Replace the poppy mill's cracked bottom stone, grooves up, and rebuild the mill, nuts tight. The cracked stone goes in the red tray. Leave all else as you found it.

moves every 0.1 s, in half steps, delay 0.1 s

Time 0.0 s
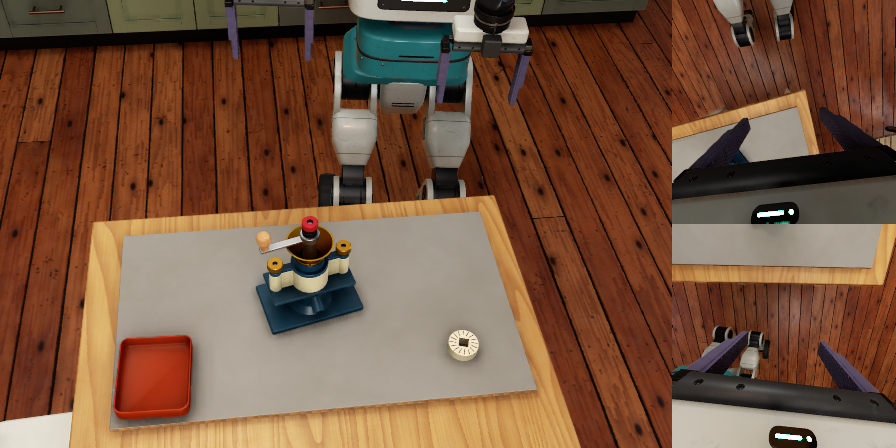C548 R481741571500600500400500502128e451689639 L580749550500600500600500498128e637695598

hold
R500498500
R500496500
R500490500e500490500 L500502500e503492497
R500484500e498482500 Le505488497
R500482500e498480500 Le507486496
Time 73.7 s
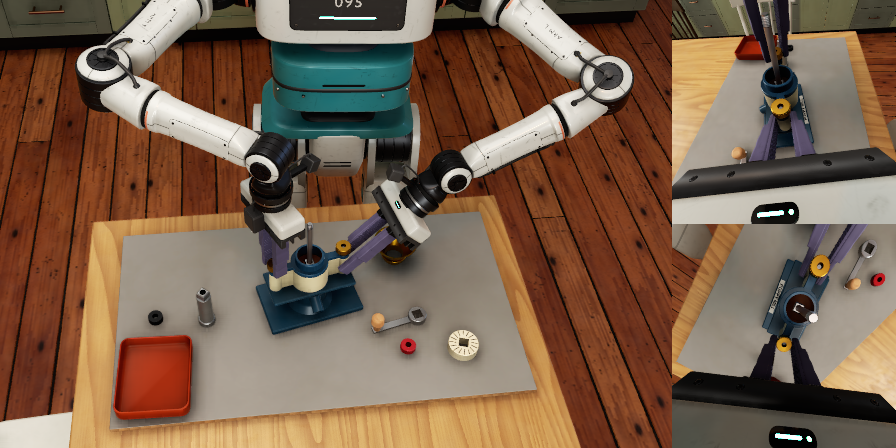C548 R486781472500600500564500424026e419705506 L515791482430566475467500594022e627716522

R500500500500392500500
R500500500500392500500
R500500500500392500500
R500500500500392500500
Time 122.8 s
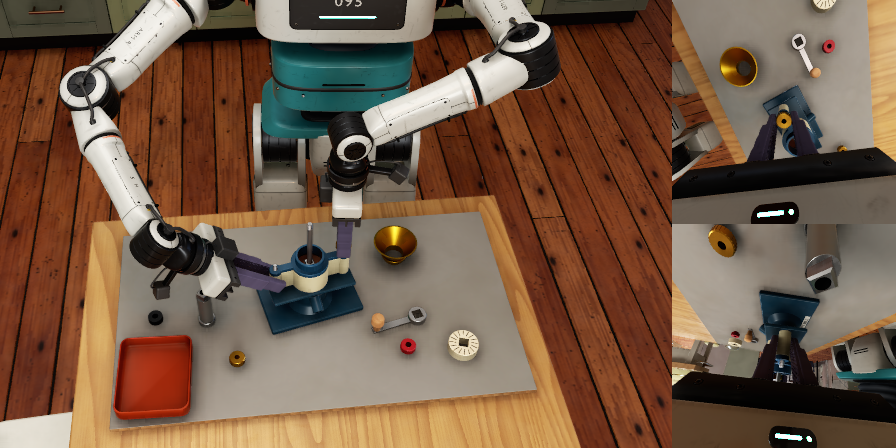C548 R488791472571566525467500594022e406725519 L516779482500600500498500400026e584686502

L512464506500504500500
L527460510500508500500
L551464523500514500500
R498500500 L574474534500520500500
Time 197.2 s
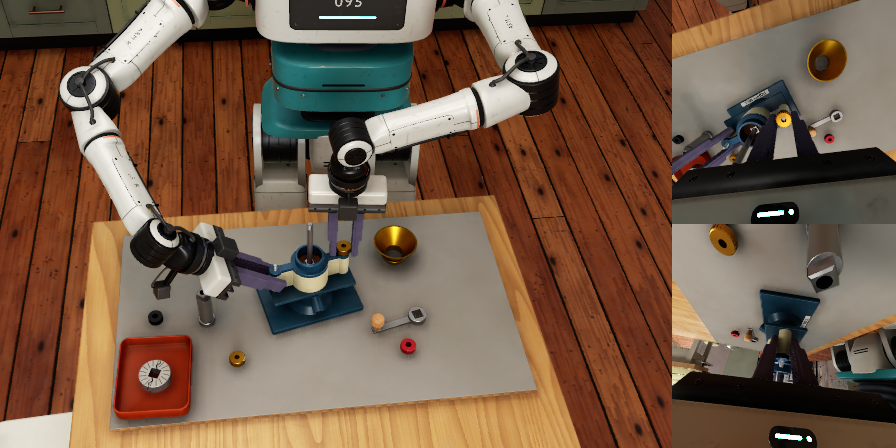C548 R488791472571566525466500594022e406725519 L516782482500600500600500491027e588699501

L502500501500616500500
L502500501500616498500
L502500501500608500500
L502500500500570502500
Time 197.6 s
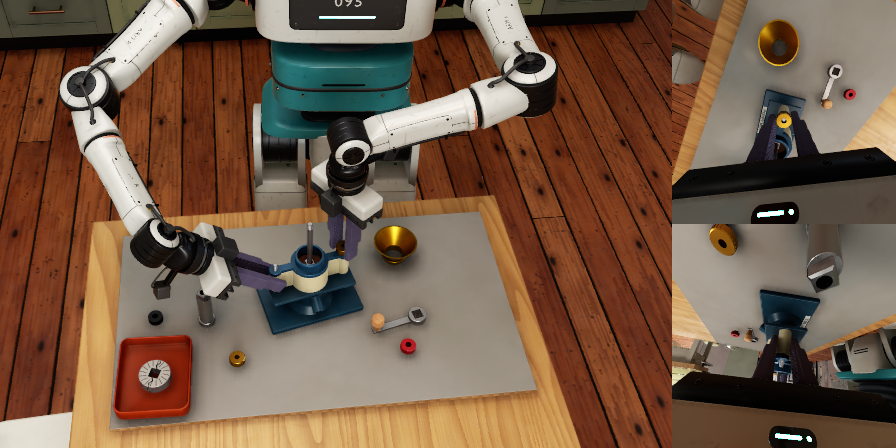C548 R488791472571566525466500594022e406725519 L516782482501600500560500420027e587699501

hold
hold
hold
R500502500500500500514 L502500500500508500515
hold
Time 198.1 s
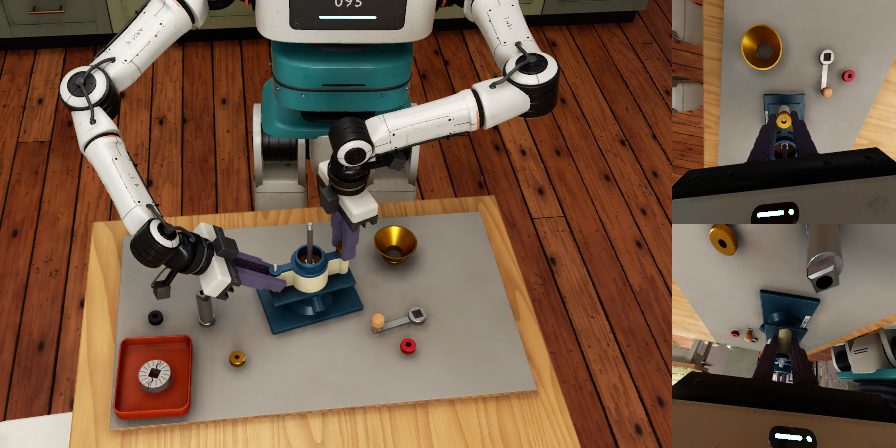C548 R488791472571566525466500594022e406725519 L516782482500600501545501411026e588700501

hold
hold
hold
hold
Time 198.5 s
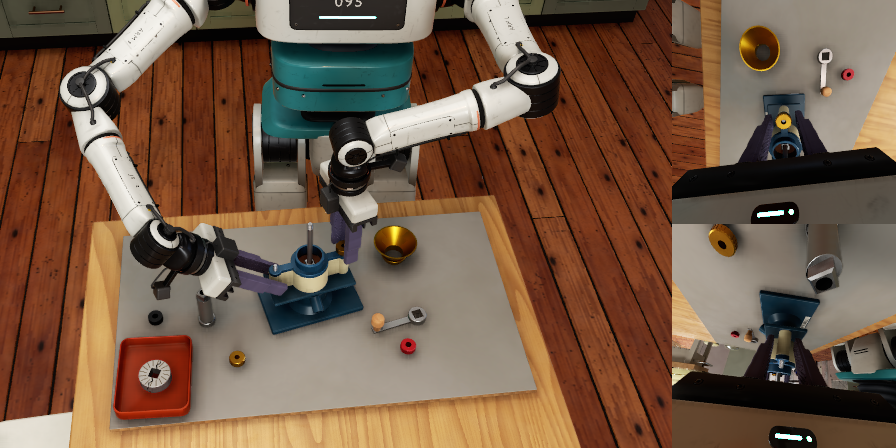C548 R488791472571566525466500594036e406725519 L517782482500600501543501410041e588700501

R495494497 L500494500
R488486494 L500482500
R475476489 L500464500e498470500
R460464485500500502500 L500444500e500460502
R456470477498496509504 L500442500500494498496e500472502
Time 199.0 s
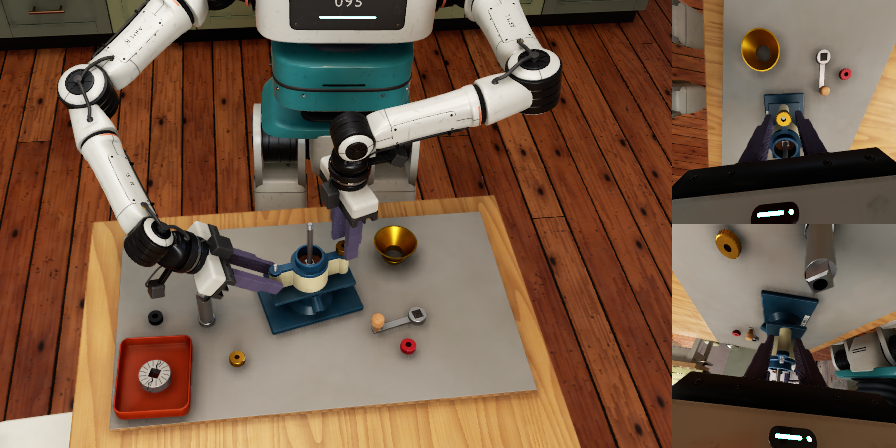C548 R485788471571566525466500594036e405724520 L517777482500600501543501410041e588697502

R465490471494492518500 L502456501503482495500e494478501
R474518461486486530500 L507476503506466492500
R478540448479478544500 L512490506509450488500
R479554437473472553500 L514498509513436485500
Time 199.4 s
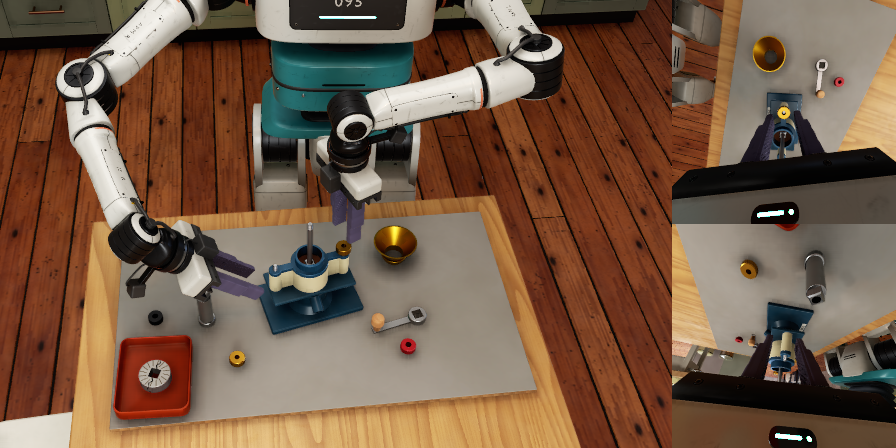C548 R477786465560576525461501592040e408719516 L517767482503600503555501416037e587691502

R479560427466470559500 L514500509515426486500
R479556429464472556500 L513500511518422488500
R483544436466476547500 L511500514521422491500
R487532452473482533500 L509500512521422495500
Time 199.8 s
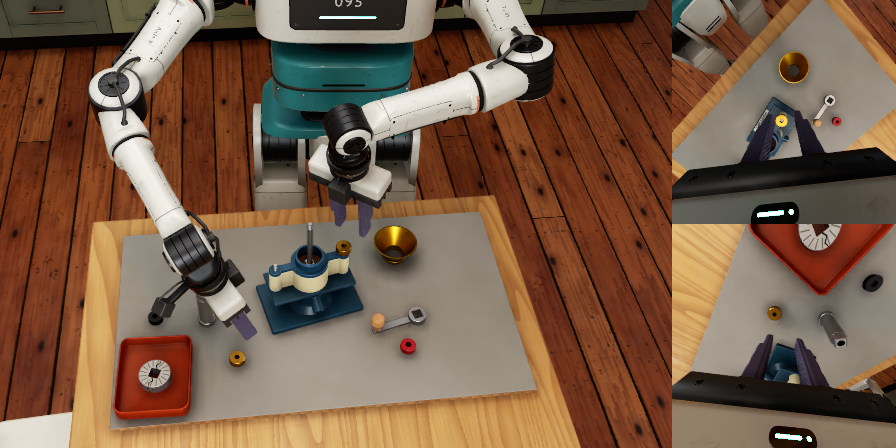C548 R472798450518597514442500581040e424715505 L520767485508598518590500457037e584692501

R493520469482490521500 L509498510522420497500
R496510484490494511500 L507498511523420501500e540510505
R501504494 L504498509522422505500
L502496508520422508500
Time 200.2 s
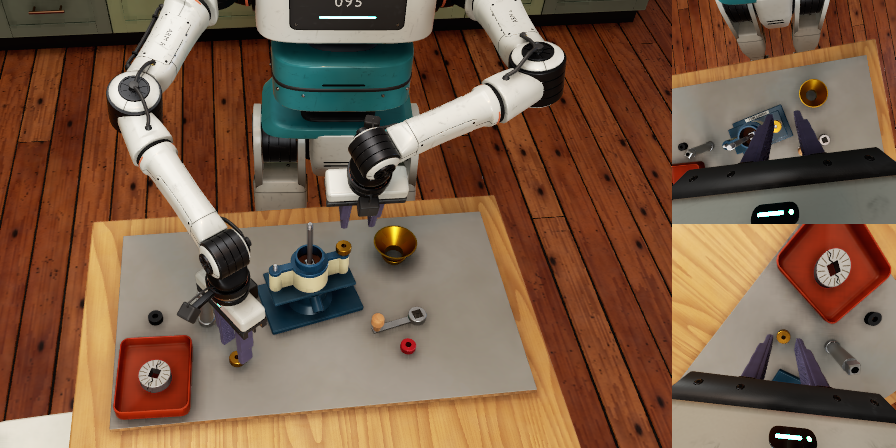C548 R470803442500600501434500575040e430714502 L522767487493593535598500517037e590695502

L501496504519420510500
L500498502518420514500
L500498500516422517500
L501504498515422519500e592514553
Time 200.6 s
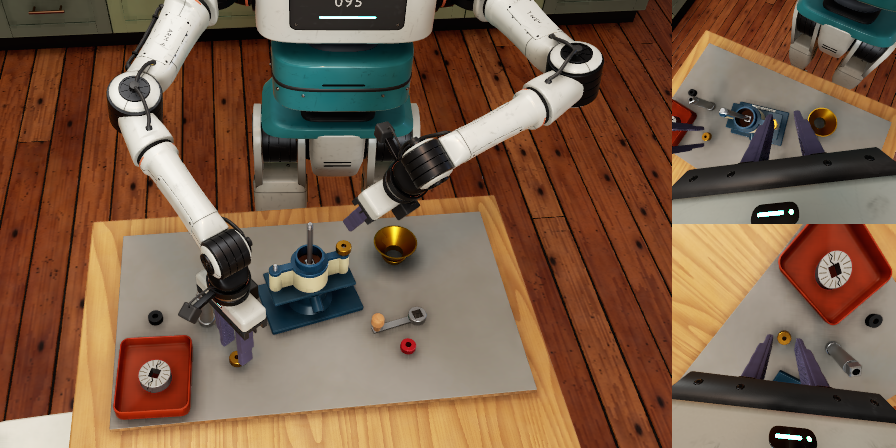C548 R470803442500600500434500575040e430714502 L523766488463586535570501571037e608699507

L501512494511420520500
L502528491507420521500
L504546489503422520500
L506552488500432518500
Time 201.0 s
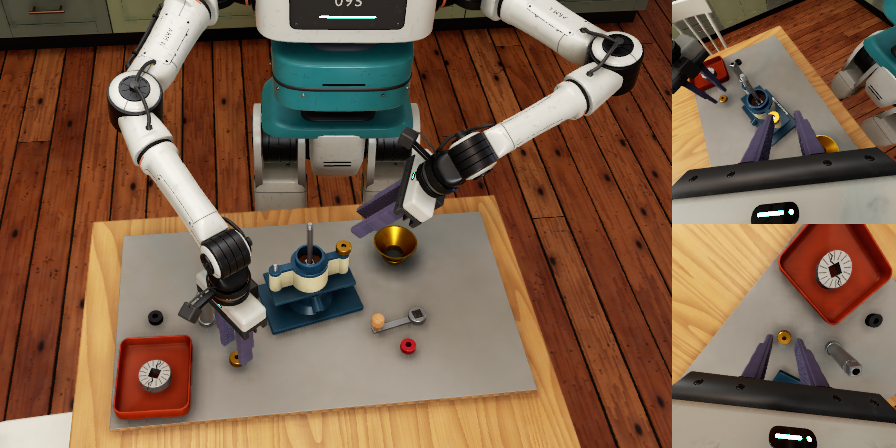C548 R470803442500600500434500575040e430714502 L523769487436576511517500599037e627702520

L504546489498446517500
L502538491499460513500e509500510
L501528496500474508500e503502503
L501516496499484504500e503508503
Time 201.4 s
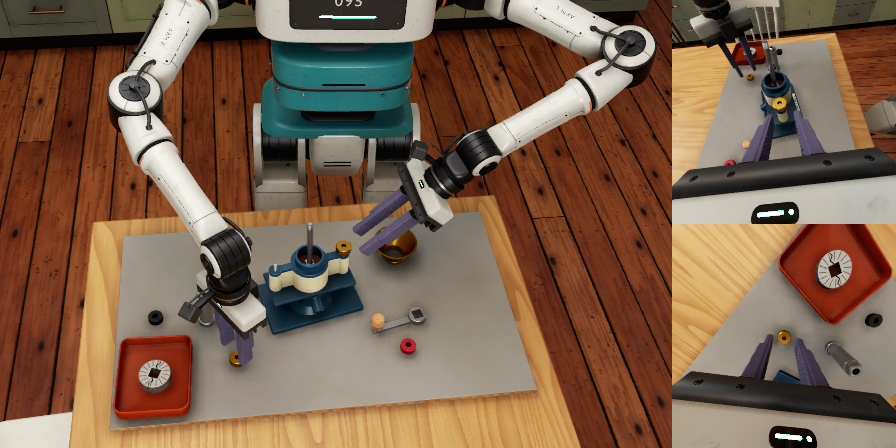C548 R470803442500600500434500575040e430714502 L524780485429568481474500597037e634704527

L501508498499492502500e503508503
Le500506502
hold
hold
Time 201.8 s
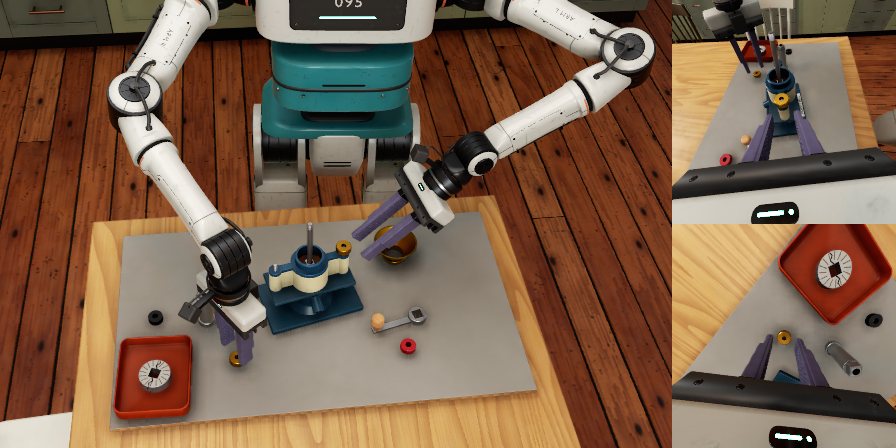C548 R470803442500600500434500575040e430714502 L524782485429566475467500594037e635706528

hold
R500508500 L491508496
R500518500 L480518492
R500528500 L468530487
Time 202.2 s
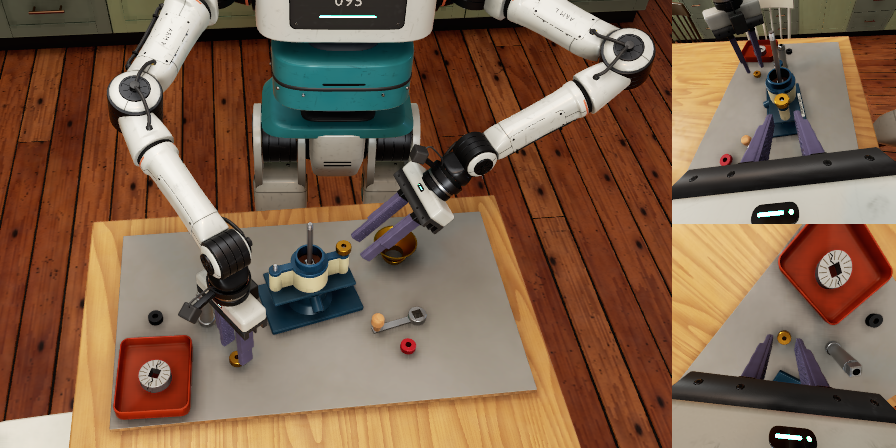C548 R470803442500600500434500575040e430714502 L523783484429566475467500594037e634707527

R500532498 L464536486
R500528500 L469530489
R500520500 L480520492
L491508496
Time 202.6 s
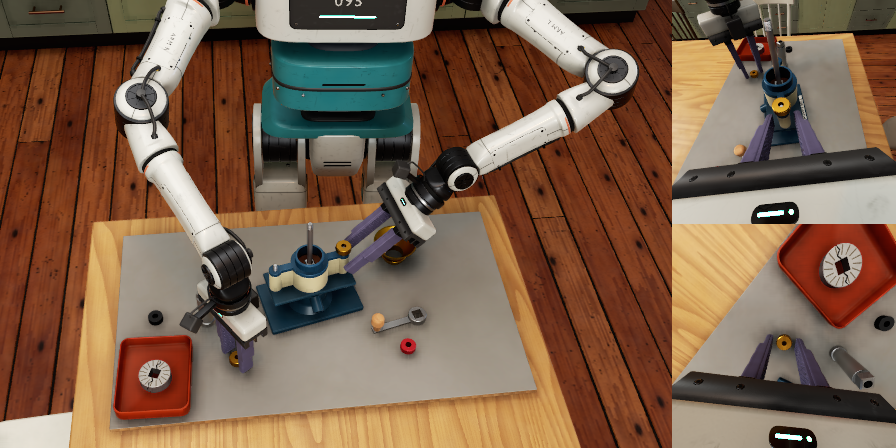C548 R470810442500600500434500575040e432718502 L516790482429566476467500595037e628714522

R500502500 L498502499
hold
R500500500500500500460 L500500500500500500463
hold
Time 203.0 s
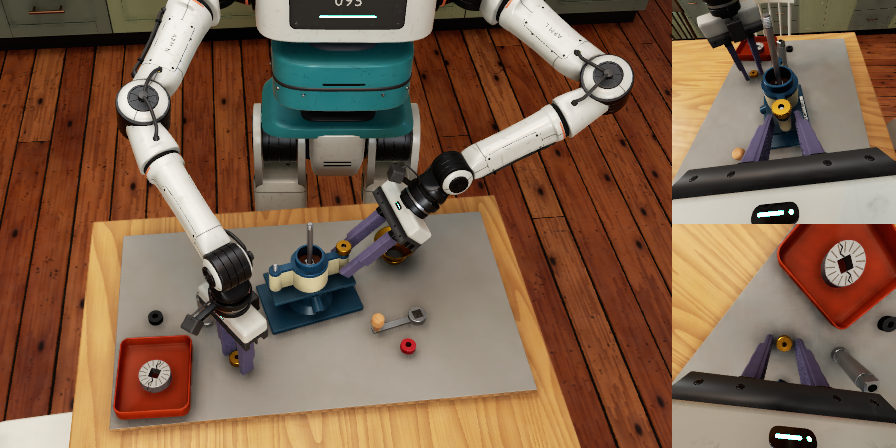C548 R470811442500600500434500575040e433718502 L515791481429566475467500594037e627715522

R500500500
hold
hold
hold
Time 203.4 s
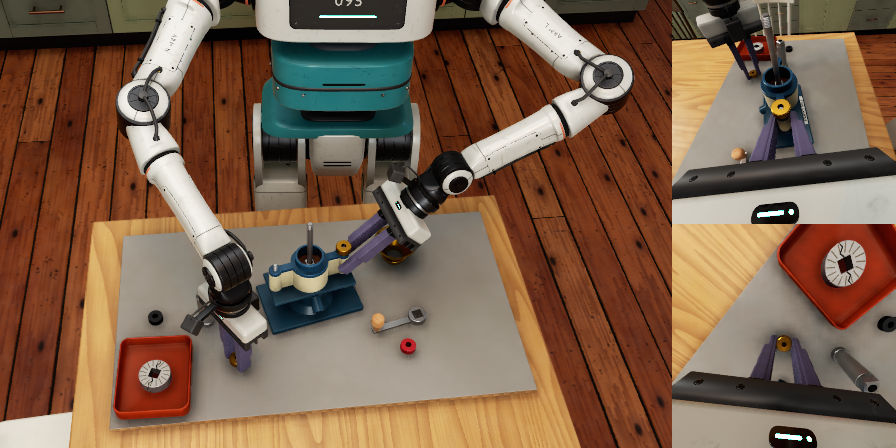C548 R470811442500600500434500575026e433718502 L515791482429566476467500594022e627715522

hold
R500494500
R500486500
R500474500
R500468500
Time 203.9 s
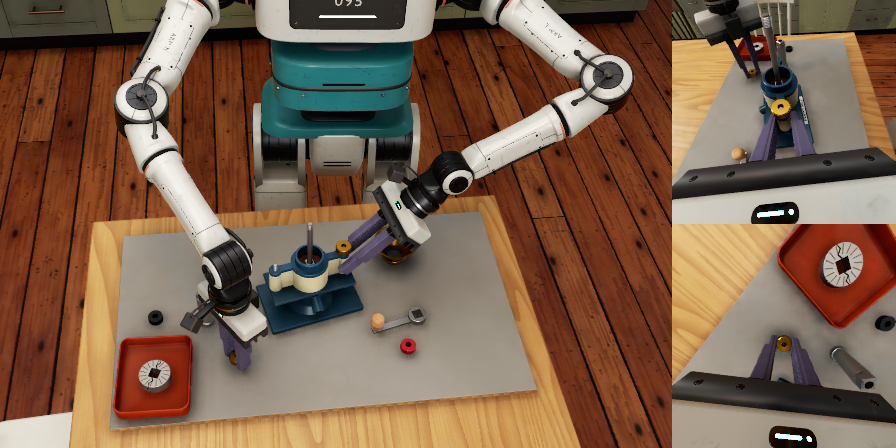C548 R470809442500600500434500575026e432718502 L515791482429566476467500594023e627715522

R500472500
R500482500
R500490500
R500496500
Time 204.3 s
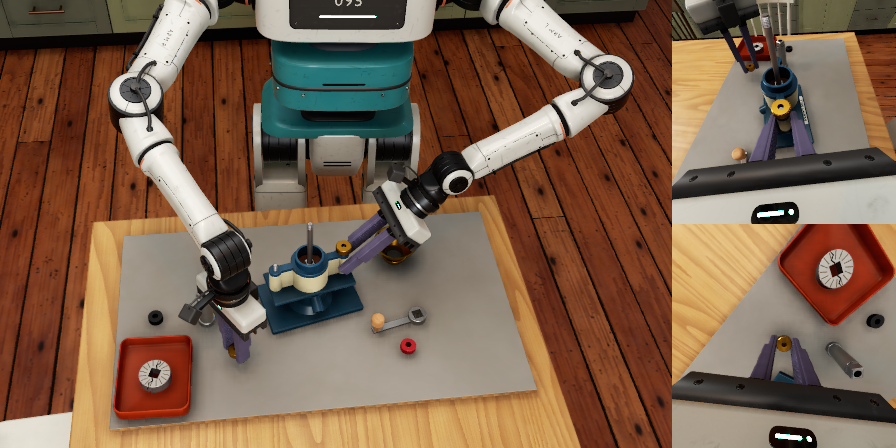C548 R470804442500600500434500575026e430715502 L515791482429566476467500595023e627715522

hold
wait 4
R500502500
hold
hold
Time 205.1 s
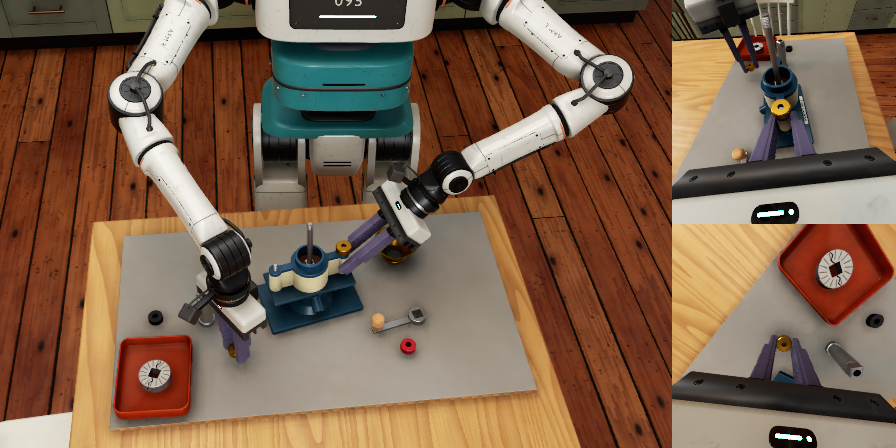C548 R470804442500600500434500575026e430715502 L515791482429566475467500595022e627715522

hold
R503492503500494500500
R506480509500488500500
R510464518500476500500
R515450527500462500500
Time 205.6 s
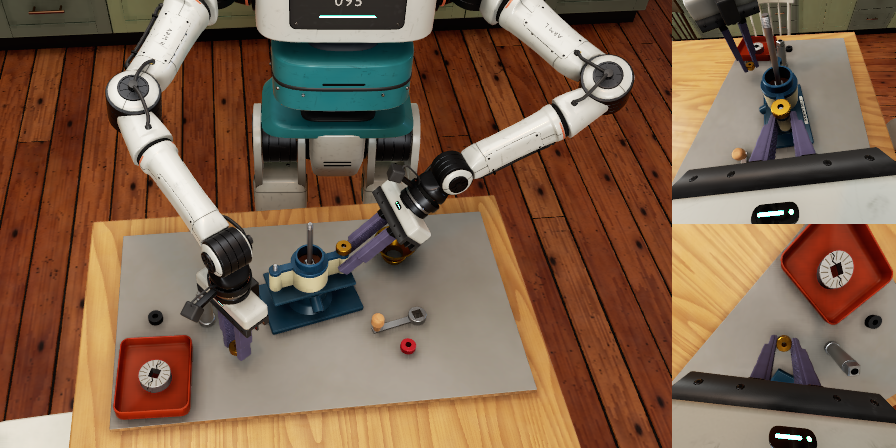C548 R470802443500600500431500572026e429714502 L515791482429566476467500595022e627715522

R521430536500448500500
R525418546502436500500
R529420555502426501500
R532432560502420501500
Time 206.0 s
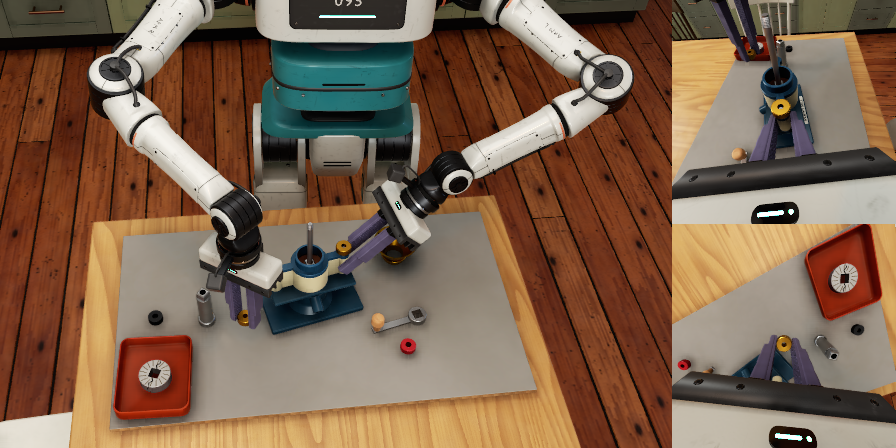C548 R475787451500600499409500541026e423706504 L515791482429566476467500595022e627715522

R535454562502420500500
R532474560502422500500
R529490553502430500500
R524498544502444500500e501494498
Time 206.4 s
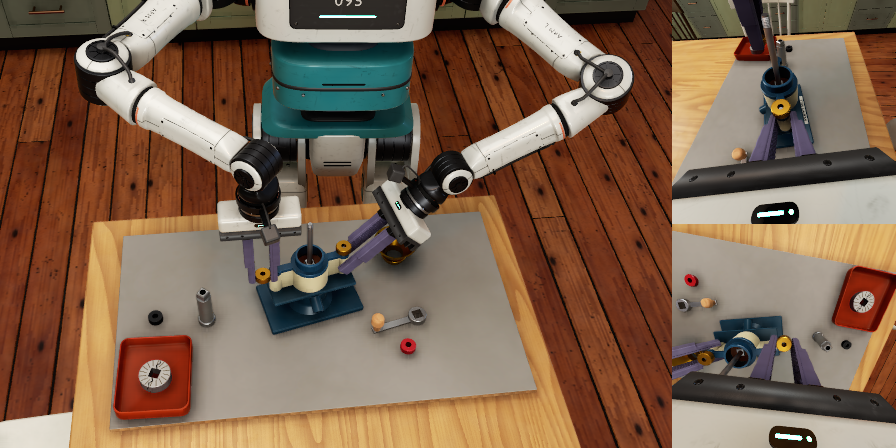C548 R482776464500600499402500480026e419701505 L515791482429566476467500595022e627715522

R517500529502462500500e504492499
R510500516500478500500
R504500509500490500500
hold
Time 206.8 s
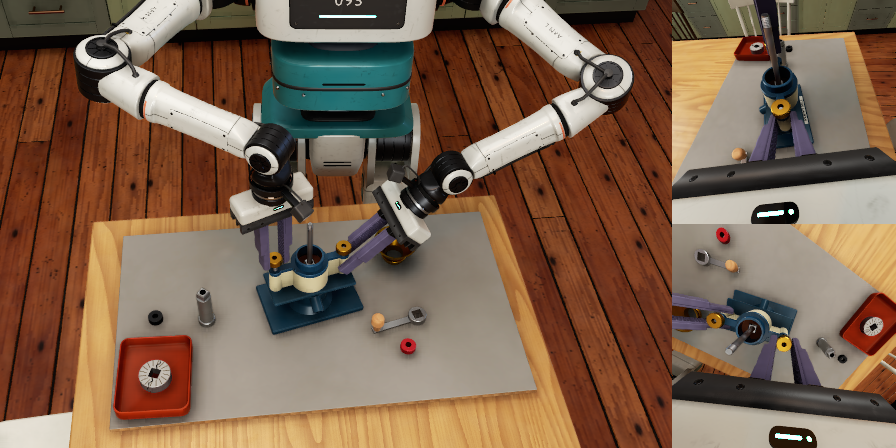C548 R486776471500600500413500451026e420699505 L515791482429566476467500595022e627715522

hold
hold
R500502498500492500500
R500502498500482500500
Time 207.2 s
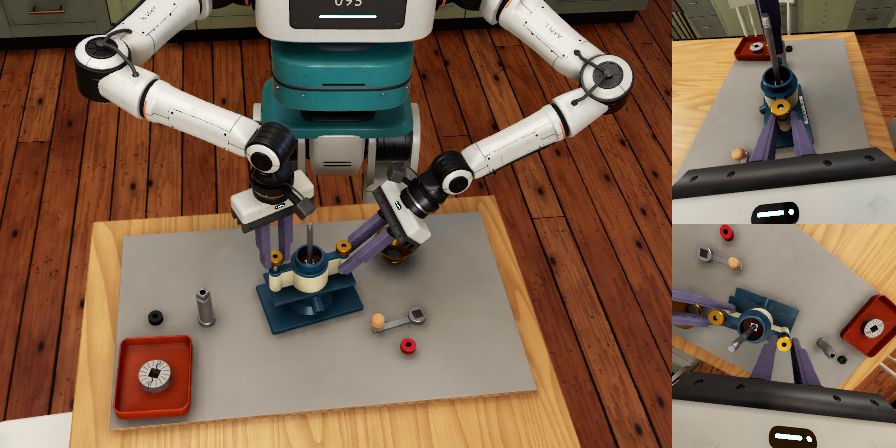C548 R486776472500600500414500449026e419699505 L515791482429566476467500595022e627715522

R500502500500468500500
R500502500500456500500
R500502500500458500500
R500504500500466500500
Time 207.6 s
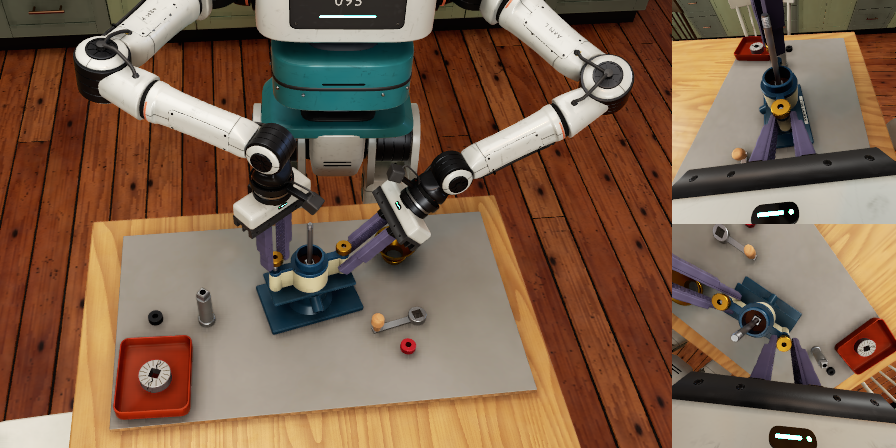C548 R486777472500600500428500431026e419700505 L515791482429566476467500595022e627715522

R500510500500480500500
R500516500
R500518500
R500516498500508500500
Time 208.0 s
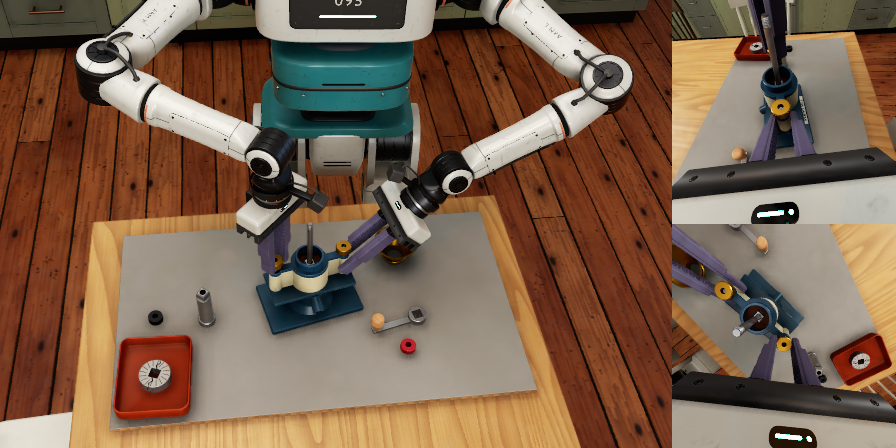C548 R486779472500600500440500420026e419701505 L515791482429566476467500595022e627715522

R500510498500546500500
R500506498500588500500
R500506498500606500500
R500506498500608500500e500500500
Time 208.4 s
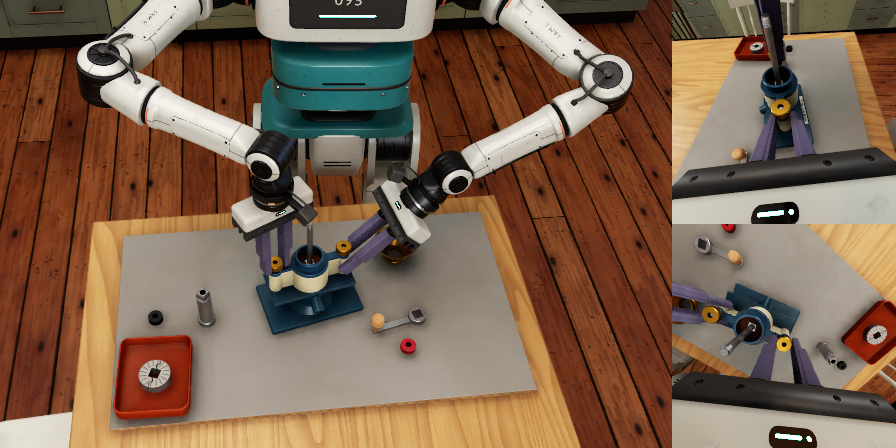C548 R486780472500600500412500453026e420702505 L515791482429566475467500595022e627715522

R500506498500608500500
R500506498500610500500
R500506498500610500500
R500506498500610500500
